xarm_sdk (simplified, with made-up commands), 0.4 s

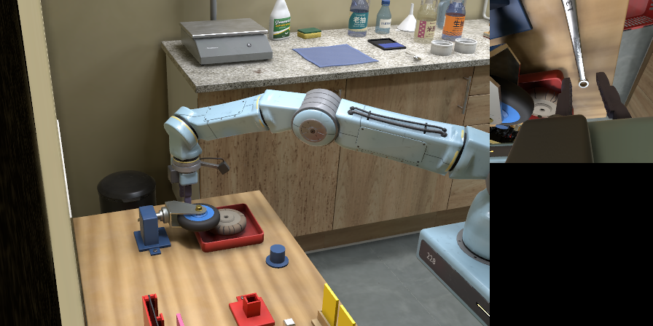R 634 -433 52, 1 0 -100, 4 -100 0, 34. Base. Camera 904 829 795, -28 -85 -45, -95 31 2
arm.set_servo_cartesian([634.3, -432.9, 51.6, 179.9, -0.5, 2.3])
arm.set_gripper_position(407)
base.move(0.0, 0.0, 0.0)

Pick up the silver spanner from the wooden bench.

arm.set_servo_cartesian([634.5, -441.0, 18.0, 179.9, -0.5, 2.2])
arm.set_gripper_position(247)
